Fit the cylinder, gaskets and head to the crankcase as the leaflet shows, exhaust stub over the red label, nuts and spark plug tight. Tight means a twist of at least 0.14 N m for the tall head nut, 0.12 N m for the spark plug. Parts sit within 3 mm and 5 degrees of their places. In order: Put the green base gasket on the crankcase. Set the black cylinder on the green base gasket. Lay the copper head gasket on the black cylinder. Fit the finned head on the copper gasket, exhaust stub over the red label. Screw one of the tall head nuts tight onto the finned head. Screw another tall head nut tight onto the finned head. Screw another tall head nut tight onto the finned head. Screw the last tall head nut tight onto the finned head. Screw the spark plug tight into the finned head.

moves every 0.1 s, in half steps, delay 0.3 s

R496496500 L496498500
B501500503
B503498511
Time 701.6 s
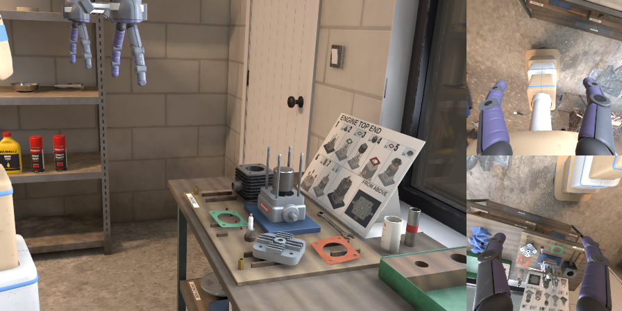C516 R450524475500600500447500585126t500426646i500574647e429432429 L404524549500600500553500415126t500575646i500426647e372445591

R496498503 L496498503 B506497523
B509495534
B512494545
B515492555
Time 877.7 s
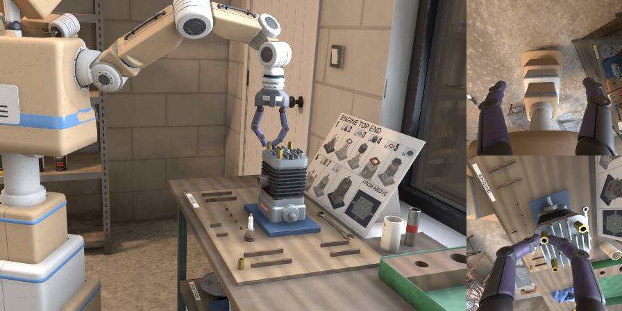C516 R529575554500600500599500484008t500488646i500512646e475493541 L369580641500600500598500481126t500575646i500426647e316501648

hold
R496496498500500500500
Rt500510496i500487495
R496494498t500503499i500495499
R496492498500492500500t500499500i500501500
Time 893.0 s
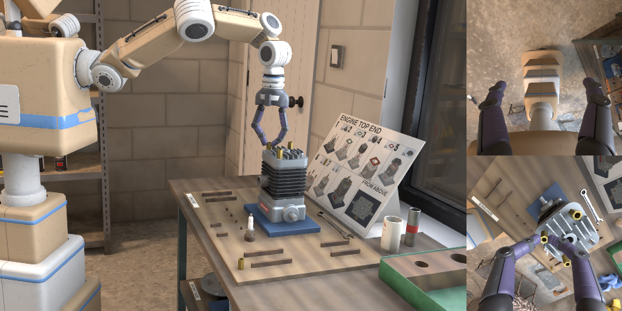C516 R529574554500600500594500465010t500486646i500513646e475493540 L369580641500600500598500481126t500575646i500426647e316501648

R496498498500378500500t500499500
R496496498500376500500i500501500
R496496498500374500500t500499501
R496496498501376498500t500499501
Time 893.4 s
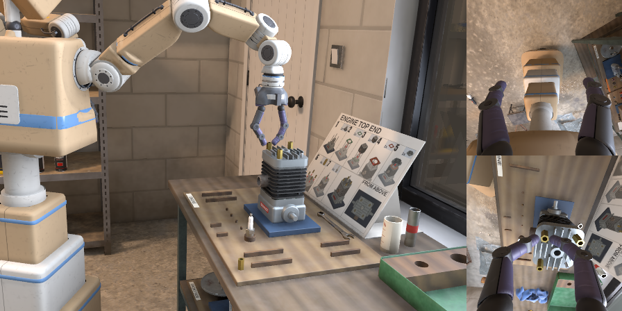C516 R529574554500600500581500558017t500483645i500517646e473487545 L369580641500600500598500481126t500575646i500426647e316502648

R498498499501376498500i500501500
R498496499500378500500t500499500e497486530
R496496498500376500500
R496496498500376500500
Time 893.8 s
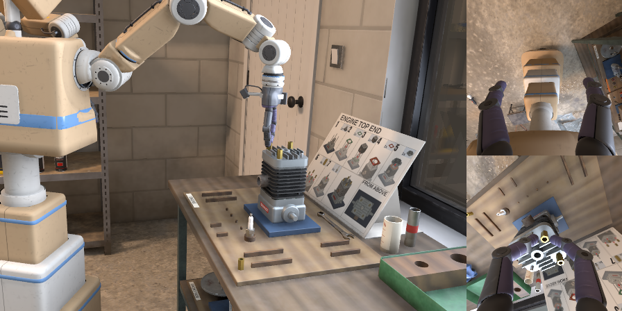C516 R529574554500600500517500599019t500482646i500517646e471484548 L369580641500600500598500481126t500575646i500426647e316501648

R496498498500376500500
R496498498500376500500
R496496498501374498500
R498496499501378498500
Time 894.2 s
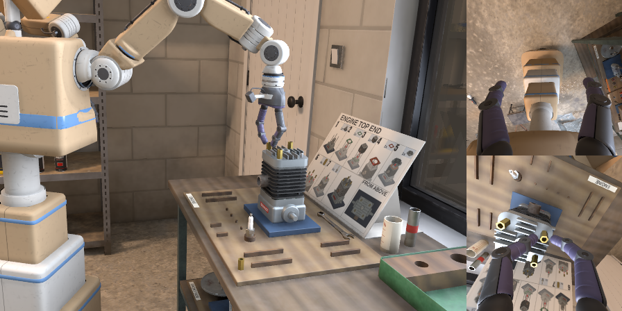C516 R529573554500600500435500576020t500481646i500518646e470481553 L369580641500600500598500481126t500575646i500426647e316501648

R497496496500376500500
R497496496500376500500
R496496498500378500500
R496498498500378500500
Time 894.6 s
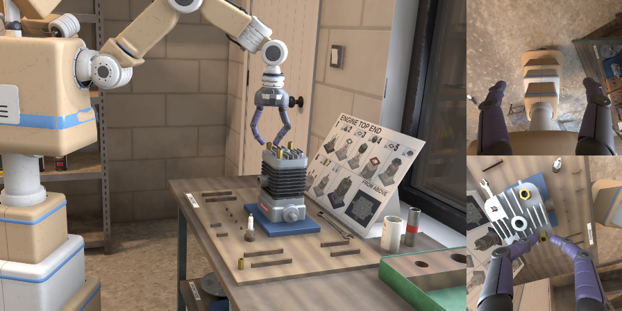C516 R529574554500600500400500498020t500481646i500518646e470480558 L369580641500600500598500481126t500575646i500426647e316501648

R498498499502378501500
R498496499503376499500e512514527
R496496498501386498500
R496496498500426500500
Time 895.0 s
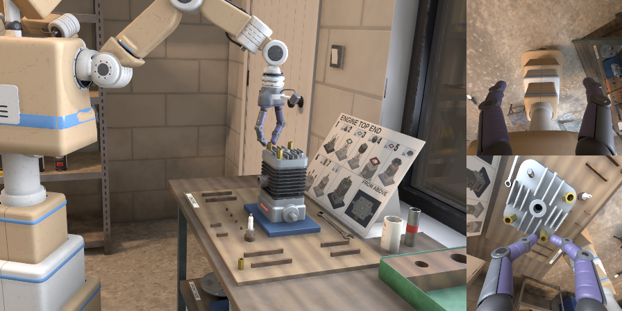C516 R529574554500600499437499422020t500481646i500518646e470480564 L369580641500600500598500481126t500575646i500426647e316501648

R496496498500468500500
hold
hold
R496498498t500505500i500496500
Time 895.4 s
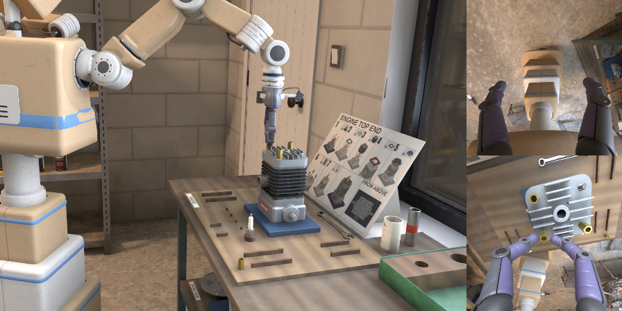C516 R529573554500600500510500400020t500481646i500518646e472482569 L369580641500600500598500481126t500575646i500426647e316501648

R498502499
R498504499t500505500i500496500
Rt500505500i500496500
Rt500500499i500496500
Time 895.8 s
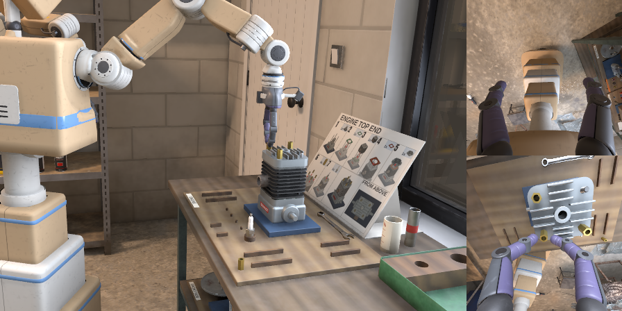C516 R529573554500600500510500401019t500482646i500517646e472482569 L369580641500600500598500481126t500575646i500426647e316501648

Rt500499500i500499501
R496498498502508501500t500512495i500485493
R496498498502540501500t500524489i500470483
R496498498500576500500t500531482i500461472
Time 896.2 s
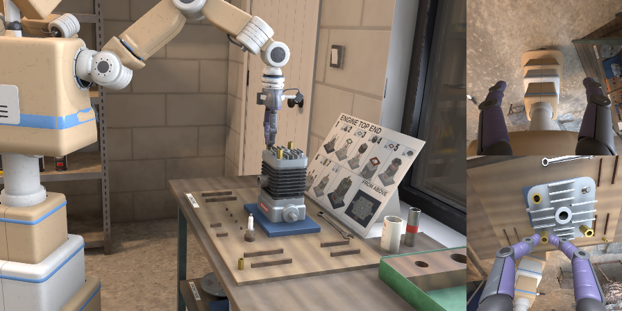C516 R529574554500600500510500401011t500486646i500513647e472482569 L369580641500600500598500481126t500575646i500426647e316501648

R496496498500596500500i500462473
R496496498500600500500i500461473
R497496496500602500500
R497496496498602499500
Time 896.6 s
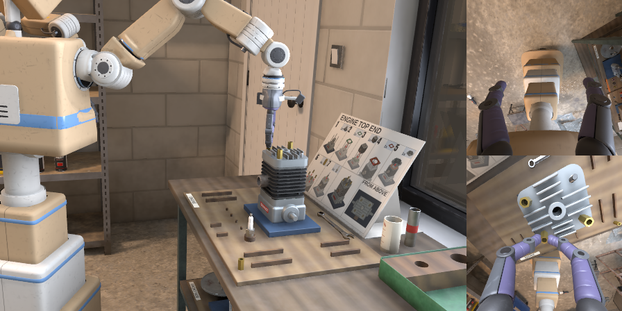C516 R529575554500600500466500406006t500489645i500511645e472481566 L369580641500600500598500481126t500575646i500426647e316501648

R496496498500600500500
R496496498500602500500
R496496498500602500500
R495496497500602500500
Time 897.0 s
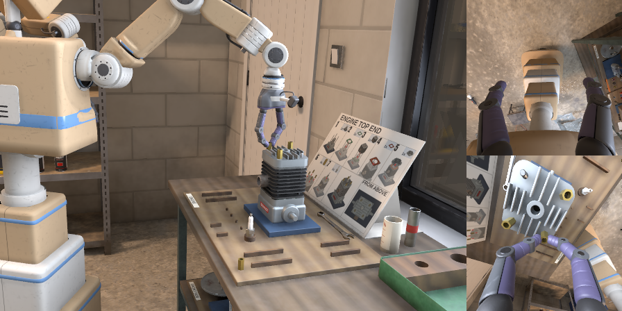C516 R529575554500600500417500444006t500489645i500511646e471481562 L369580641500600500598500481126t500575646i500426647e316501648

R495496497500602500500
R495496497500598500500
R495496497499582502500
R495496497499568502500
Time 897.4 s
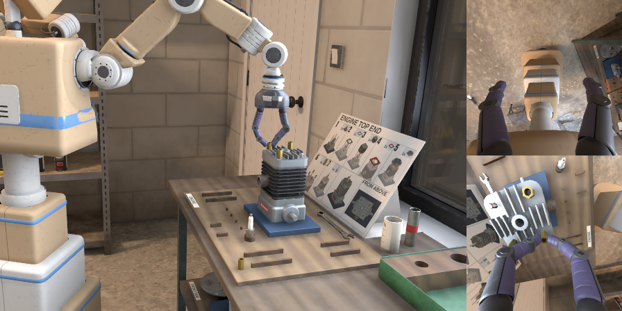C516 R529575554501600501402500522006t500489645i500511646e470480556 L369580641500600500598500481126t500575646i500426647e316501648

R495496497500558500500
R495496497500556500500
R495496497500554500500
R495496497500554500500
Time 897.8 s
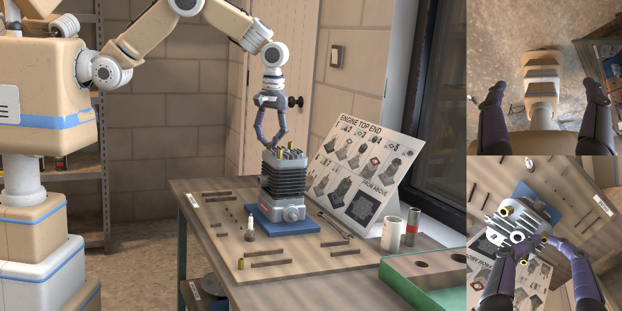C516 R529575554500600500426500568006t500489645i500511646e470481553 L369580641500600500598500481126t500575646i500426647e316501648

R495494497500556500500
R496494498502556501500
R496496498502554501500
R495496497500554500500
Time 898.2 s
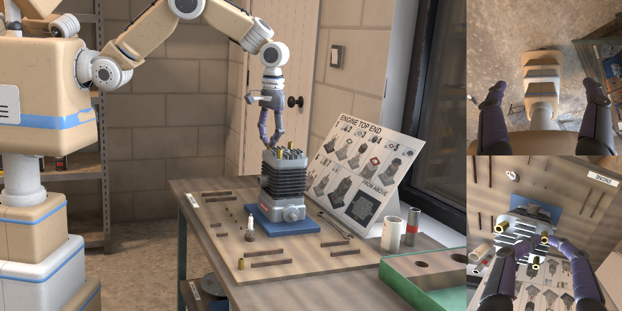C516 R529575554501600500453500589006t500489645i500511646e470482551 L369580641500600500598500481126t500575646i500426647e316501648

R495494497500556500500
R496494498500556500500e506508501
R496496498500556500500
R496494498500554500500
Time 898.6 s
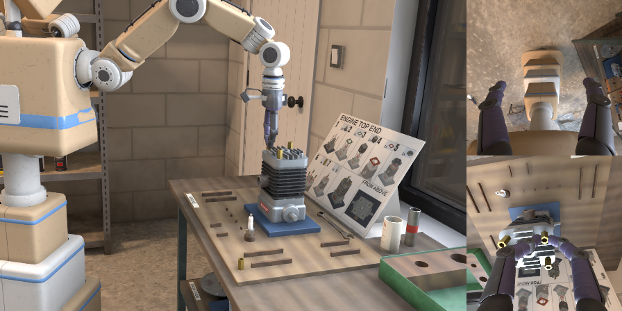C516 R529575554500600500491500600006t500489645i500511646e471484549 L369580641500600500598500481126t500575646i500426647e316501648

R496494498500554500500
R496496498500554500500
R496496500500556500500
R496494498500556500500
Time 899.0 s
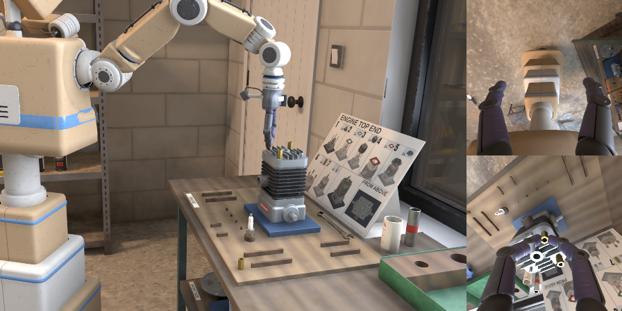C516 R529575554500600500531500595006t500489645i500512646e471485547 L369580641500600500598500481126t500575646i500426647e316502648

R496494498500556500500
R496494498500556500500
R496496498500554500500
R496496498500554500500
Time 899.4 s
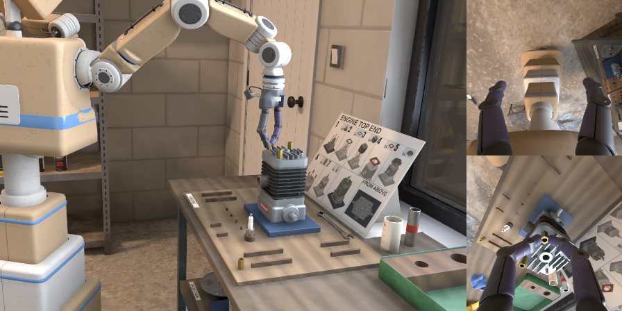C516 R529575554500600500565500576006t500489645i500512646e472487545 L369580641500600500598500481126t500575646i500426647e316502648

R496494498501556498500
R496494498500554500500
R496496498500542500500
R496496498500528500500
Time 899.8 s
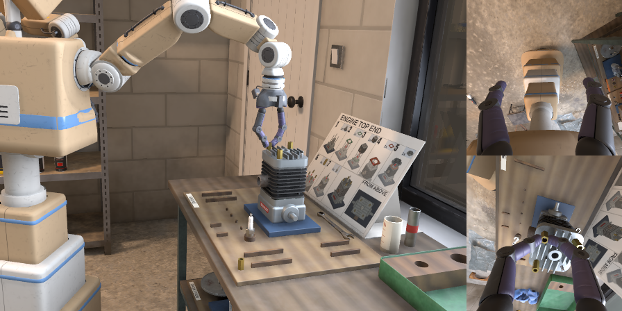C516 R529575554500600500589500545006t500489645i500512646e473489543 L369580641500600500598500481126t500575646i500426647e316502648

R496496498500486500500
hold
hold
hold
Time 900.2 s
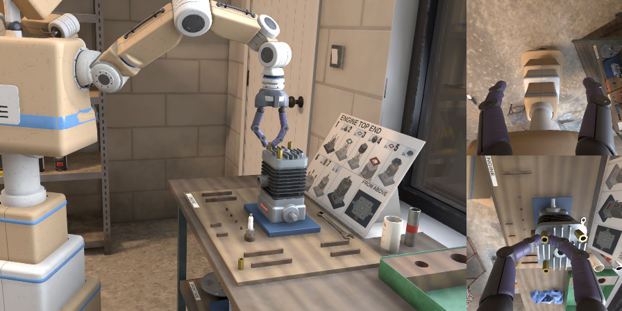C516 R529575554500600500598500522007t500489645i500512646e474491542 L369580641500600500598500481126t500575646i500426647e316502648

hold
R496496498501512498500
R496496500501522498500
R496496500500518500500
hold
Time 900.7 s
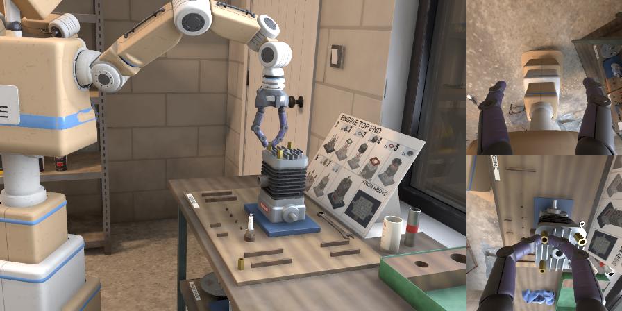C516 R529575554500600500595500532006t500489645i500512646e474491543 L369580641500600500598500481126t500575646i500426647e316502648

hold
Rt500522489i500468481
R496494500t500508497i500488495
Rt500499500i500501500
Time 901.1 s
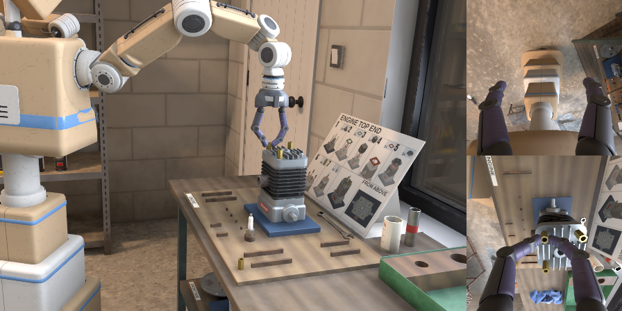C516 R529575554500600500597500522007t500489645i500512646e474491542 L369580641500600500598500481126t500575646i500426647e316502648

R496488498t500497500i500503500
R496462498500496500500t500495500i500504500
R494436490500484500500t500491500i500507500
R479434459501460498500t500493500
R464450421501438498500i500504500
